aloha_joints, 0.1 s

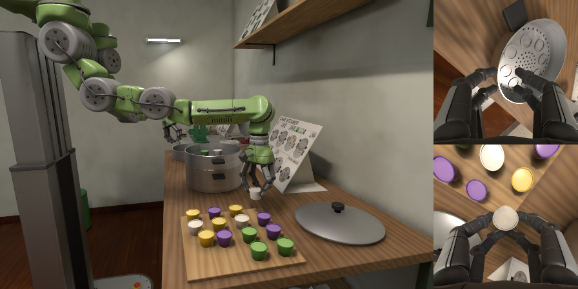R joints 13 31 38 23 144 111 6, 633 -324 930, 1 0 -100, -58 82 -1, 34, tips 18 -25 147, 18 25 147, -18 8 147, -18 -8 147. L joints 60 -5 55 54 158 130 -133, 391 528 943, 35 -22 -91, 77 -48 41, 29, tips 18 23 146, 18 -23 146, -18 -23 146, -18 23 147. Torso joints 796. Base. Camera 364 -1035 1242, 18 96 -21, 98 -19 -2
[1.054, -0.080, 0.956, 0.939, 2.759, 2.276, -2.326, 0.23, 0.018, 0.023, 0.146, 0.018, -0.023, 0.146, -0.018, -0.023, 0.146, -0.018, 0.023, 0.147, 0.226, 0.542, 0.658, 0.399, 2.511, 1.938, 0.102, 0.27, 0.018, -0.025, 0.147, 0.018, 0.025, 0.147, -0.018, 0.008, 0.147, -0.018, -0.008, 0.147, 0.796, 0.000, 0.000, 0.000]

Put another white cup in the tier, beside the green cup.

[1.053, -0.079, 0.955, 0.939, 2.760, 2.275, -2.325, 0.23, 0.018, 0.023, 0.146, 0.018, -0.022, 0.146, -0.018, -0.023, 0.146, -0.018, 0.023, 0.146, 0.182, 0.416, 0.866, 0.448, 2.402, 2.140, 0.162, 0.15, 0.018, -0.018, 0.145, 0.018, 0.015, 0.144, -0.018, 0.008, 0.147, -0.018, -0.008, 0.147, 0.796, 0.000, 0.000, 0.000]
